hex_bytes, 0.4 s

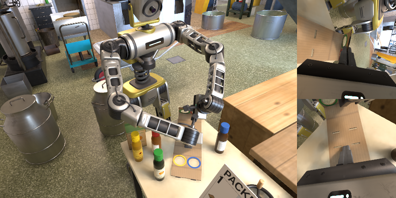R 145 678 594, 13 76 64, 98 -1 -20, 0. L 175 604 721, -26 66 70, 15 -69 71, 2. Base. Camera 696, -4 59 81, 100 7 0

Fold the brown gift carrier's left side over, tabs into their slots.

800800800800800800FEE7869679107758157CCFEF800800800
